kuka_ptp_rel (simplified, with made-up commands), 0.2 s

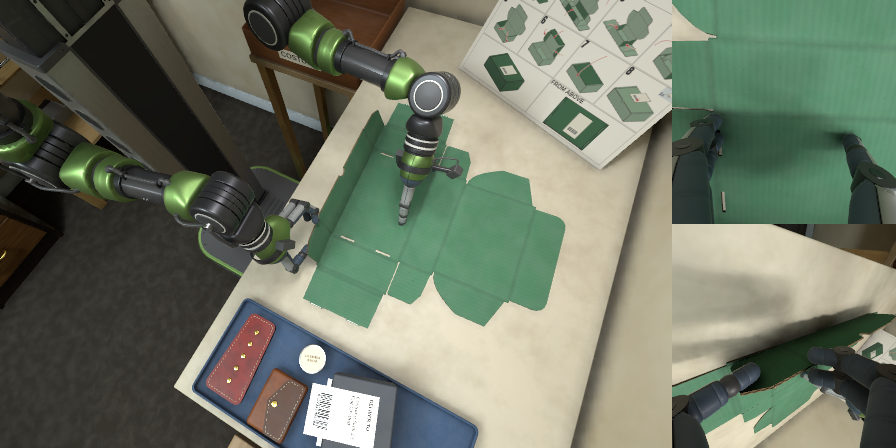R joints -10 -18 115 -8 -76 -82, 420 -102 52, 28 58 -77, -26 81 52, 45, tips 0 -32 130, 12 31 131, -12 31 131. L joints -7 13 79 39 -82 93, 568 99 17, 11 1 -99, 2 -100 -1, 126, tips 0 75 146, 12 -75 147, -12 -74 147. Torso joints 718. Base. Camera 628 -262 706, -25 28 -93, 87 48 -9

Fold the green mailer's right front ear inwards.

R: PTP_REL {A1 -2.02, A2 4.43, A3 -2.22, A4 -0.67, A5 -2.47, A6 1.66}
R: GRIP(45.5)
L: GRIP(116.6)
